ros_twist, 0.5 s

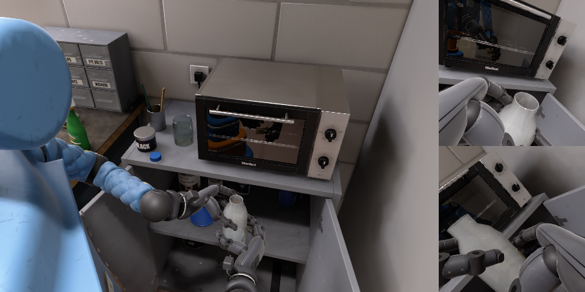R 458 89 911, 5 98 -19, 100 -6 -1, 77, tips 16 0 124, 28 93 125, 6 94 125, -17 94 121. L 461 96 963, 58 -55 -60, -68 -73 1, 55, tips 17 -7 124, 26 -77 125, 6 -79 125, -15 -75 121. Camera 154 -334 1574, 41 69 -60, 86 -52 0

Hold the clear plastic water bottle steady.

right_twist: {linear: {x: 0.000, y: 0.005, z: 0.000}, angular: {x: 0.00, y: 0.00, z: 0.00}}
right_gripper: {position: 0.073}
right_thumb: {thumb_x: 0.001, thumb_y: 0.010, thumb_z: 0.000}
right_index: {index_x: 0.000, index_y: -0.006, index_z: 0.000}
right_middle: {middle_x: 0.000, middle_y: -0.006, middle_z: 0.000}
right_ring: {ring_x: 0.001, ring_y: -0.006, ring_z: 0.000}
left_twist: {linear: {x: 0.000, y: 0.000, z: 0.000}, angular: {x: 0.00, y: 0.00, z: 0.00}}
left_gripper: {position: 0.040}
left_thumb: {thumb_x: 0.000, thumb_y: 0.000, thumb_z: 0.000}
left_index: {index_x: 0.000, index_y: 0.000, index_z: 0.000}
left_middle: {middle_x: 0.000, middle_y: 0.000, middle_z: 0.000}
left_ring: {ring_x: 0.000, ring_y: 0.000, ring_z: 0.000}
